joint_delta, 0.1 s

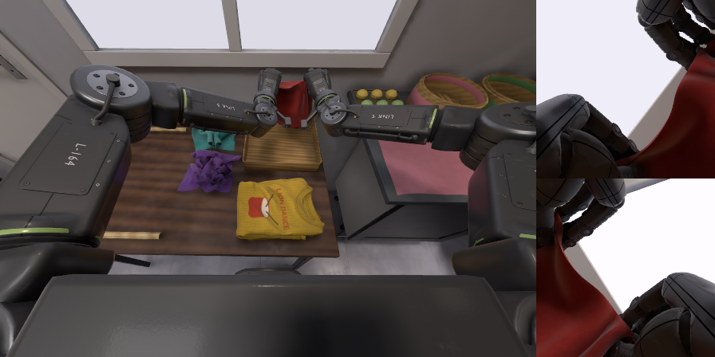R joints 89 40 -111 95 -29 -50 104, 697 -133 1005, 87 -1 -50, 47 37 80, 0, tips 14 34 103, 19 45 105, 3 46 104, -10 41 102, -23 42 92. L joints 94 12 -120 83 -13 -66 112, 700 -18 1006, 87 0 -50, -48 25 -84, 0, tips 14 -32 104, 18 -43 106, 4 -42 105, -11 -39 102, -23 -39 91. Torso joints 682. Base. Head 0 58. Camera 124 -1 1337, 53 0 -85, 0 -100 0

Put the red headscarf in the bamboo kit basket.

R495498500496494499504500t500513494i498490496m500497498r500500500l500500500 L495499499496496500503500t501483493i498512495m500504498r500499500 E500500
